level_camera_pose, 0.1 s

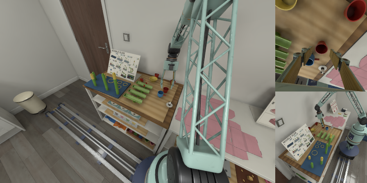R 286 580 699, -5 94 -33, 98 -1 -18, 74. Base. Head -20 43. Camera 666, 0 68 73, 100 0 0
R572645425495594467598499482074 B500500500 E500500

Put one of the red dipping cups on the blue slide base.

R572649425496595468598498482074
